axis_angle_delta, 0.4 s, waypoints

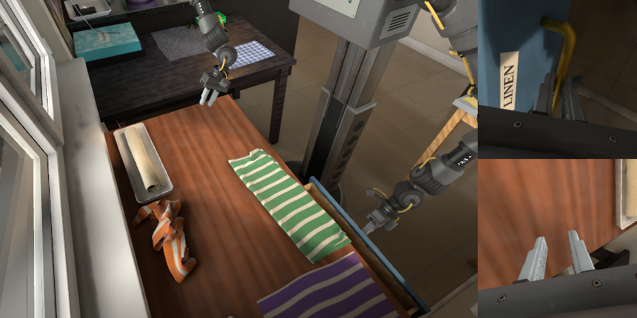R 445 -261 911, 53 0 -85, 85 -4 53, 30. L 195 461 702, 55 -3 -84, -84 5 -55, 12. Camera 783 602 1606, -32 -57 -76, -86 51 -1

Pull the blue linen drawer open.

right position: 0.0 0.0 0.0; gripper: 3.0
left position: -14.1 1.0 0.0; rotation: 0.62 0.54 -0.57 0.8; gripper: 0.6
